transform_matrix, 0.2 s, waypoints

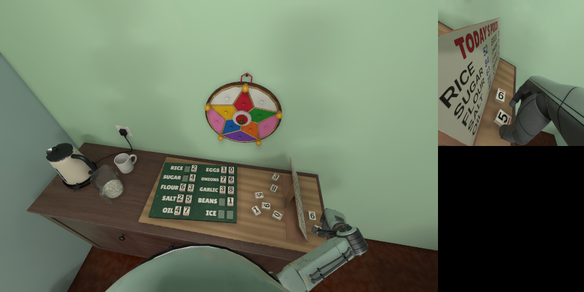R 273 -555 60, 0 0 -100, 75 -67 0, 30, tips 20 22 149, 20 90 150, 8 52 90, -13 49 79. Base. Head -16 49. Camera 105 -22 968, 63 -19 -75, -28 -96 0
matrix: 0.665 0.747 0.003 0.273 0.747 -0.665 -0.003 -0.555 0.000 0.004 -1.000 0.060; gripper: 0.030; thumb: 0.020 0.022 0.149; index: 0.020 0.090 0.150; middle: 0.008 0.052 0.090; ring: -0.013 0.049 0.079
base: 0.000 0.000 0.000
head: -0.286 0.850

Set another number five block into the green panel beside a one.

matrix: 0.672 0.741 0.004 0.273 0.741 -0.672 -0.003 -0.555 0.001 0.004 -1.000 0.053; gripper: 0.023; thumb: 0.020 0.027 0.149; index: 0.020 0.086 0.150; middle: 0.008 0.052 0.089; ring: -0.013 0.048 0.079
base: 0.000 0.000 0.001
